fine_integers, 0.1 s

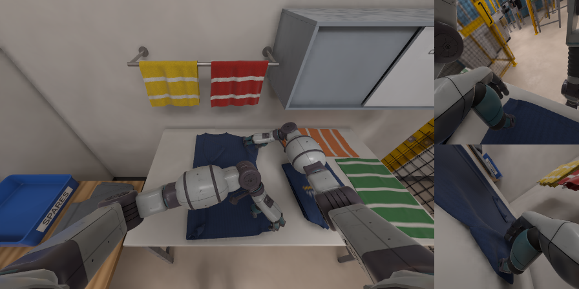R 811 -228 32, 37 27 -89, 0 96 28, 53, tips 20 22 153, 30 95 154, 6 96 154. L 342 -198 63, -2 -2 -100, 57 82 -3, 55, tips 21 -20 153, 30 -95 154, 6 -96 154. Base. Head 0 46. Camera 116 0 764, 69 0 -72, 0 -100 0
81053,-22782,3247,702,27380,3983,5350,2042,2171,15327,2963,9542,15440,600,9579,15439,34186,-19799,6313,-9282,-29906,415,5509,2118,-1995,15325,3015,-9522,15415,606,-9565,15423,0,0,0,-17,8037

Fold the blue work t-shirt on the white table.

80744,-23974,2846,737,27415,4048,6005,2342,1471,15327,2959,9541,15442,538,9621,15431,34257,-19827,6314,-9282,-29904,406,5512,2133,-1986,15332,3018,-9525,15412,607,-9568,15418,1,-11,2,-18,8041
